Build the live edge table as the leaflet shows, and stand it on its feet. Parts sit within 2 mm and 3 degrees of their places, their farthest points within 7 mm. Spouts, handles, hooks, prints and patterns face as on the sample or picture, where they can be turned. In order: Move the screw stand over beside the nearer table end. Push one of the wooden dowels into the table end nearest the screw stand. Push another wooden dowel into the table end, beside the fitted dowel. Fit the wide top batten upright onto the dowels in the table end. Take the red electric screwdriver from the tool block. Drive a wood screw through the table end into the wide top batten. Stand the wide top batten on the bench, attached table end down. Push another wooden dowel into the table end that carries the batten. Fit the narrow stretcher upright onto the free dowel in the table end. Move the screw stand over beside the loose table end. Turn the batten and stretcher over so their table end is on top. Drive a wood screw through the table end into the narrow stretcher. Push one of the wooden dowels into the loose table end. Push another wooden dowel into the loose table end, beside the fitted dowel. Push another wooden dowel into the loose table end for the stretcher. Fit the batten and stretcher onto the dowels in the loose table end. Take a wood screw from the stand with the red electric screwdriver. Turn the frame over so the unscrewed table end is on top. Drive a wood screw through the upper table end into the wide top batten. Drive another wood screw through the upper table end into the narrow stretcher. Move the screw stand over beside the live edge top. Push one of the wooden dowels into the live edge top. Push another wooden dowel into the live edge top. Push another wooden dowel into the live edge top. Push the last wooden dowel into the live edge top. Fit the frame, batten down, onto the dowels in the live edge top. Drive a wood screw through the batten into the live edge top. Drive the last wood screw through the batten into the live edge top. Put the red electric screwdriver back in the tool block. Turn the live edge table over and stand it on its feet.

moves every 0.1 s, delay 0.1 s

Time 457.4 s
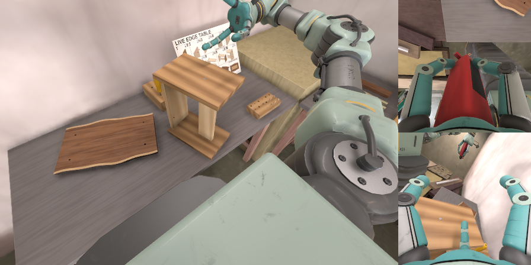C554 R512549374423502436436495577129t500427647i562536648m438536648e583548346 L388539259498600501539500592039t500524645i519483646m469490646e374501192 E464554

R533520502522500508500t500507501i491495502m509495502
R543527504529500510500t500498499i502501499m498501499
R550531504534500511500
R551533505537500512500
R549534505537498512500 Lm545522468
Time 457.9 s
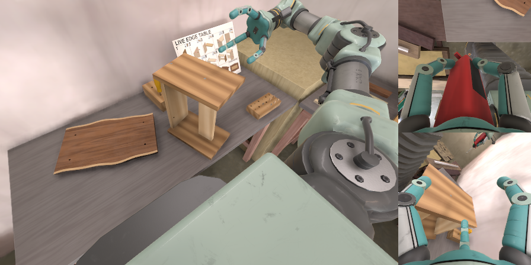C554 R532563377421520442441449563130t500426647i563536647m437536647e590549342 L388539259498600501539500592039t500524645i519483646m469490646e374501192 E464554

R544534505537496512500
R538534506538493511500
R533534506538491510500
R529533507538489509500
R527533507538488508500
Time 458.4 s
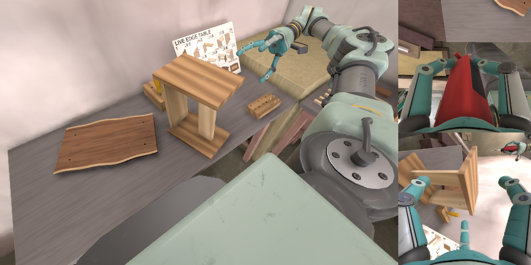C554 R548579381422537449448417520131t500426647i563537647m437537647e592551340 L388539259498600501539500592039t500524645i519483646m469491646e374501192 E464554

R525533507537487508500
R524533507536486507500
R523532507536484507500
R521530507535482506500
R519529507534480505500
